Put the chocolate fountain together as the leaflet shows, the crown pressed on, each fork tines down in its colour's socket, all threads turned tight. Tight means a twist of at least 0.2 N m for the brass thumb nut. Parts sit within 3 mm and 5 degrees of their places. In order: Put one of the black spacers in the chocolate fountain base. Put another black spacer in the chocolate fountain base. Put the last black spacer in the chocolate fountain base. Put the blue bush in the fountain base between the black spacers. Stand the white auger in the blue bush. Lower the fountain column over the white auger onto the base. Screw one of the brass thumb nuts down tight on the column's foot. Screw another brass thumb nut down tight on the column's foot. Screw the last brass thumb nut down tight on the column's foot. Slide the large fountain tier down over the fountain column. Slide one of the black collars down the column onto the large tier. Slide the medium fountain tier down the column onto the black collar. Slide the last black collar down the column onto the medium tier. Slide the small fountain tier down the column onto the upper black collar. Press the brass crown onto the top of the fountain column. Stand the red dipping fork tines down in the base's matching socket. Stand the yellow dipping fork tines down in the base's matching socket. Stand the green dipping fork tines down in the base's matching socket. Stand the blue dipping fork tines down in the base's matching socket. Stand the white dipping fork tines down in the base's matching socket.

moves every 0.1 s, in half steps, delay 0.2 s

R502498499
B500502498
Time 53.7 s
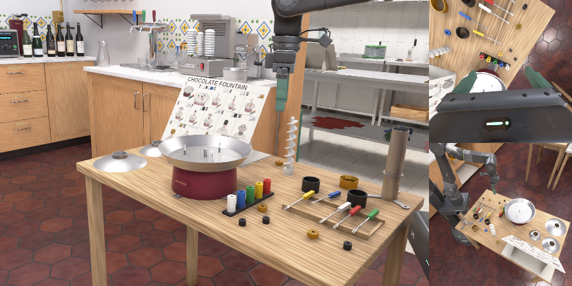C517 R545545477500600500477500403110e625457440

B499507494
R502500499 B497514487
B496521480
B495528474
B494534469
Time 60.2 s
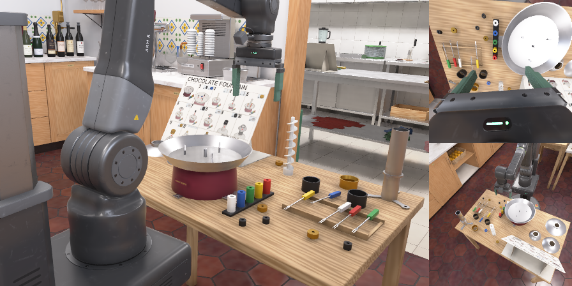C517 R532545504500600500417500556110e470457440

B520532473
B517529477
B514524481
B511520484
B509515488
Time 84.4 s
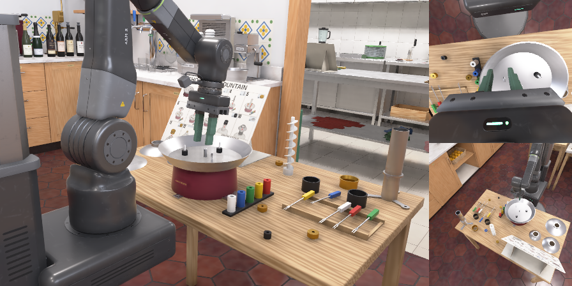C517 R500575491490599490429499571032e452454456

R554546420498536499500
R552560428497536501500
R549572438496536503500
R546582448495536504500
R544586456497534505500
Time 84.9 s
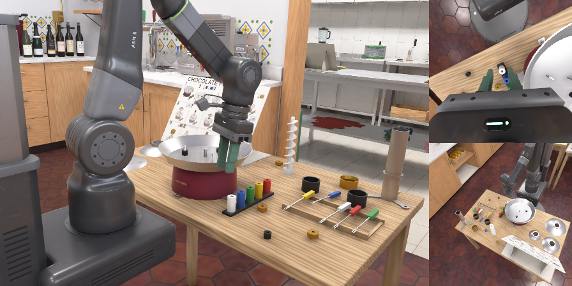C517 R514587470487599494456499590032e464456457

R537576465497530505500
R528558474498522504500
R512532486499512502500
hold
hold
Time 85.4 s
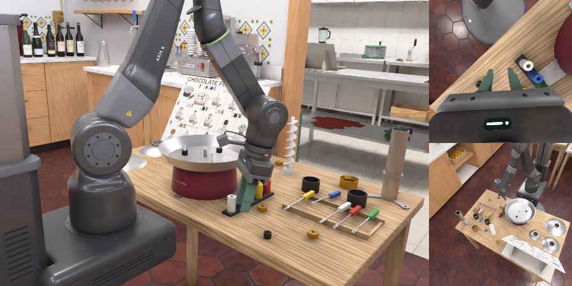C517 R524606460480598497481499598032e491466463

hold
R500500500
hold
R507498492498504499500
R521498477498508499500
R537500461500514500500
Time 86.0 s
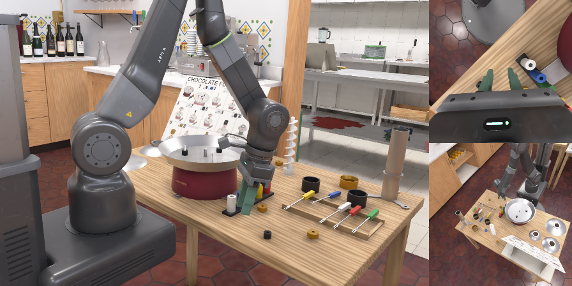C517 R524607460480598497482500598032e493467463

R548500449500518500500
R547498450501518498500
R538500459501514498500
R523500474500510500500
R508498489
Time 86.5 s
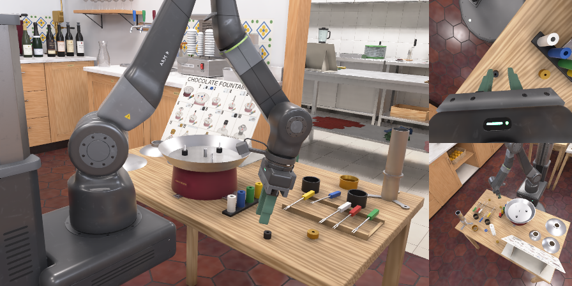C517 R535606449480598500496500600032e499469457

R501498498498500499500
hold
hold
hold
hold
R495498502
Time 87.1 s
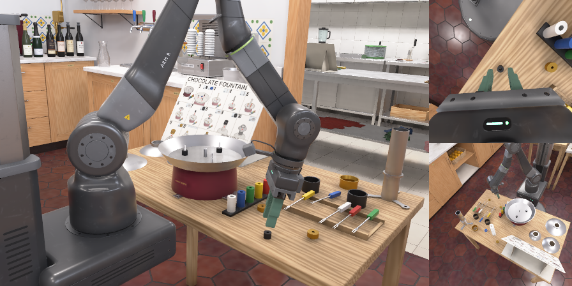C517 R538607446480598500499500600032e501470455

hold
R496500503
hold
hold
R498518499
R496538498
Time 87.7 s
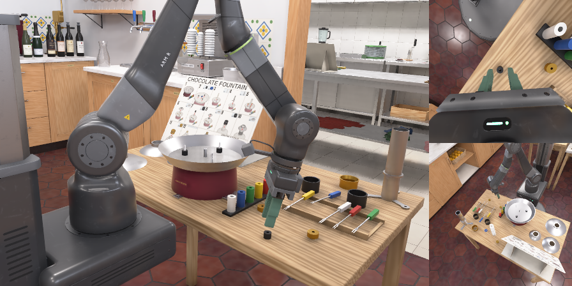C517 R537607446480598500499500600032e501470455

R496542498
R498532499
R500518500
hold
hold
